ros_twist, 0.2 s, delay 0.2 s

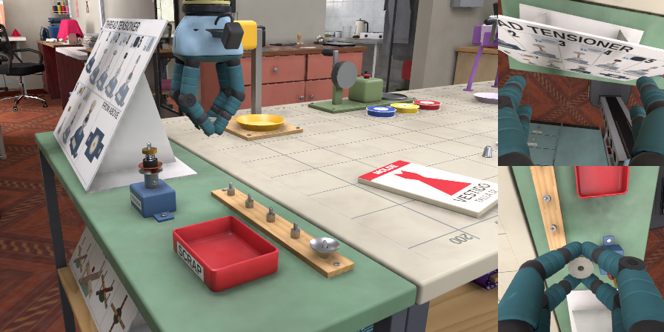R 483 -66 139, 0 0 -100, -97 22 0, 0, tips 19 -5 131, 19 7 132, -19 6 131, -19 -6 130. L 499 312 329, 0 0 -100, 0 -100 0, 112, tips 19 66 131, 19 -66 131, -19 -66 131, -19 66 131. Camera 151 -556 272, 60 73 -32, 77 -63 0

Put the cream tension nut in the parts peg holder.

right_twist: {linear: {x: 0.051, y: -0.082, z: -0.064}, angular: {x: 0.00, y: -0.01, z: -0.55}}
right_gripper: {position: 0.000}
right_thumb: {thumb_x: 0.000, thumb_y: 0.000, thumb_z: 0.000}
right_index: {index_x: 0.000, index_y: 0.000, index_z: 0.000}
right_middle: {middle_x: 0.000, middle_y: 0.000, middle_z: 0.000}
right_ring: {ring_x: 0.000, ring_y: 0.000, ring_z: 0.000}
left_twist: {linear: {x: 0.000, y: 0.000, z: 0.000}, angular: {x: 0.00, y: 0.00, z: 0.00}}
left_gripper: {position: 0.112}
left_thumb: {thumb_x: 0.000, thumb_y: 0.000, thumb_z: 0.000}
left_index: {index_x: 0.000, index_y: 0.000, index_z: 0.000}
left_middle: {middle_x: 0.000, middle_y: 0.000, middle_z: 0.000}
left_ring: {ring_x: 0.000, ring_y: 0.000, ring_z: 0.000}
